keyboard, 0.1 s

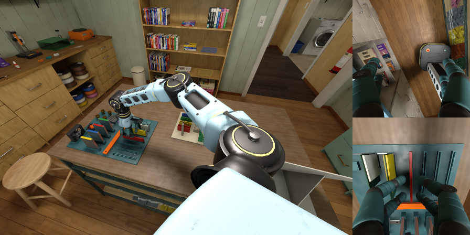R -247 576 473, 1 100 -1, -25 -1 -97, 18, tips 19 -17 131, 19 17 131, -19 17 131, -19 -17 131. L -407 428 -233, 0 100 0, 58 0 82, 112, tips 19 66 131, 19 -66 131, -19 -66 131, -19 66 131. Base. Head -55 44. Camera 658, 0 70 72, 100 0 0

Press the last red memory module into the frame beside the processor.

R> x1 thumb 0 1 0
